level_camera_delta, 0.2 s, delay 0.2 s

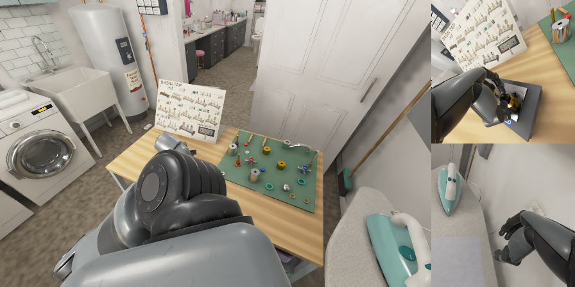R 519 442 -205, 0 100 0, 92 0 40, 34, tips 17 21 123, 26 72 125, 6 72 125, -15 72 121. L -155 599 543, -2 100 1, 1 1 -100, 7, tips 18 -29 107, 25 -61 109, 6 -44 68, -13 -41 60. Base. Head 77 43. Camera 1551, 0 68 74, 100 0 0

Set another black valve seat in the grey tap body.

R500500500500500500501t500500500i500500500m500500500r500500500 L500503500501500499496t501498499i500504499m500500500r500500500 B500500500
